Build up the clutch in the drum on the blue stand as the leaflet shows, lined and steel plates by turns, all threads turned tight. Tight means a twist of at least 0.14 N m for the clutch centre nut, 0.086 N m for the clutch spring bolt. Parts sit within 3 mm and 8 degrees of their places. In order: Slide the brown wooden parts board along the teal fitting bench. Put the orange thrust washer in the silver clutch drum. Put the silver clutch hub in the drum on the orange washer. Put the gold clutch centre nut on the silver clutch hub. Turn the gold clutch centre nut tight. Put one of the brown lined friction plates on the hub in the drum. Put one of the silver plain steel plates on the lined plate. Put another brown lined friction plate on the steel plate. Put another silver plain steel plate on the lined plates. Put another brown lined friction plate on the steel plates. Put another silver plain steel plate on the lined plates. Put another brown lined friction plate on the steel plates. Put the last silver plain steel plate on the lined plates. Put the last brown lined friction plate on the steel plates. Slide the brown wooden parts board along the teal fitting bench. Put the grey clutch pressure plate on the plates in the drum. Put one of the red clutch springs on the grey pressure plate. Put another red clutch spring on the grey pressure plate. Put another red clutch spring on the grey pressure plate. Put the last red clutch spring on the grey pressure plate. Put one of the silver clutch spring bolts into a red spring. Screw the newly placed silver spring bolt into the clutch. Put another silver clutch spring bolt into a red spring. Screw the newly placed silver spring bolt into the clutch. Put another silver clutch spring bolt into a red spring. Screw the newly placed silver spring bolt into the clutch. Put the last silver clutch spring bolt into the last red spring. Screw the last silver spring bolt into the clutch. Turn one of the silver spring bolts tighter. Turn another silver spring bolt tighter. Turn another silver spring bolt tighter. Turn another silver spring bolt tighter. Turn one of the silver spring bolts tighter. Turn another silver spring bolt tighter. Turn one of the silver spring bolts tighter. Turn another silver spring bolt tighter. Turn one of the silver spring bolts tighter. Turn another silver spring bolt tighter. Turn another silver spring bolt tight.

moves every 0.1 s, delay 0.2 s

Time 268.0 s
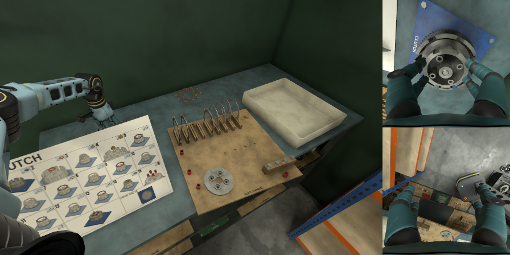C546 R636593240500600499437500422112t519434631i519566631m481566631r481434631e608548170 L413639382501600500423501563065t518540630i519458631m481458631r481540631e405557311 E520546

L500506499i497544487m497544487r497458487
L500506499i497544487m497544487r497458487
L500504499i497544487m497544487r497458487
Li497544487m497544487r497458487
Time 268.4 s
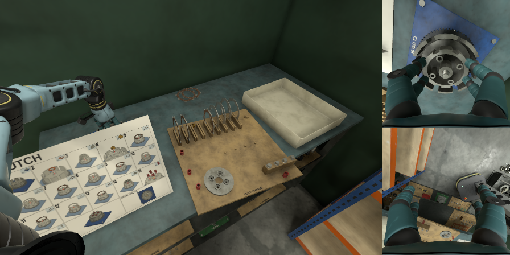C546 R636593240500600499437500422112t519434631i519566631m481566631r481434631e608548170 L413642382501600500423501563065t518540630i519458631m481458631r481540631e406558311 E520546

Li497544487m497544487r497458487
Li497544487m497544487r497458487
L500502499i497544487m497544487r497458487
Li497544487m497544487r497458487
Li497544487m497544487r497458487
